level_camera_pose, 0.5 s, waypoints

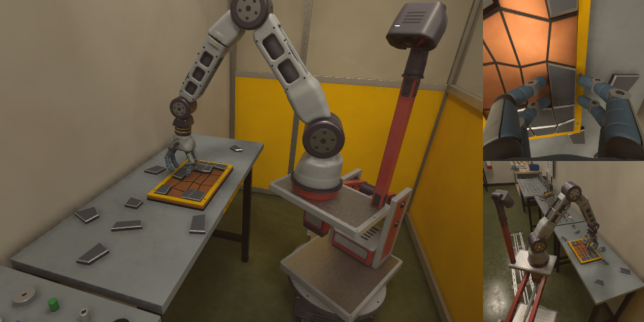R -222 504 977, -11 99 4, -95 -11 29, 49, tips 19 -34 147, 18 31 146, -18 31 146, -18 -31 146. Base. Camera 546, 1 43 90, 100 -2 0
R445626494489599504405489529049t500500500i500500500m500500500r500500500 B500500500

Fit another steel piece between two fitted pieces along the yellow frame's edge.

R426622504497600502414496550062t500495500i500508501m500508501r500492501
